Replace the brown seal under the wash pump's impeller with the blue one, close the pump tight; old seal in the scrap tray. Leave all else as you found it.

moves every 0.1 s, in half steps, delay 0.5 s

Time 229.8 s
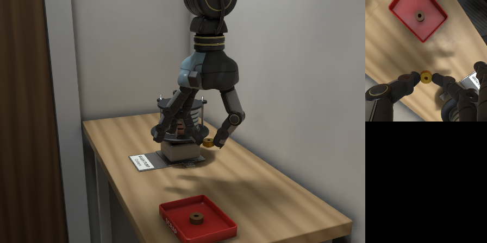C518 R513572444501600500408501540020t500477675i530599675m500521678r470597675e434421420

R461454579502562502500
R460464585502562500500
R457476586500562500500
R457486586500562500500
R459500586500560502500
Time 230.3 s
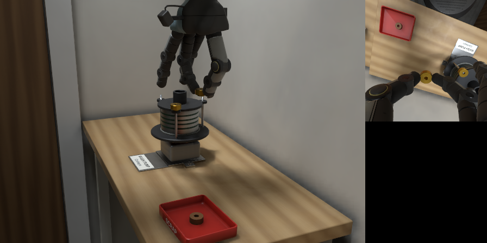C518 R508548454501600499443501582020t500477675i530598675m500521678r470595677e416413424

R460510585502560502500
R460528583502560500500
R461542579502562500500
R470554558502556500500
R485562532500544500500
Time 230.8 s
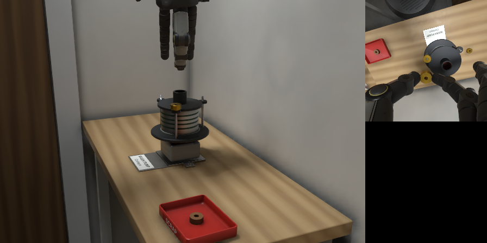C518 R497539477501600499498501600020t500477675i530598675m500521678r470595677e408411430

R494544513502526500500
R497516504502510500500
hold
hold
R500514500
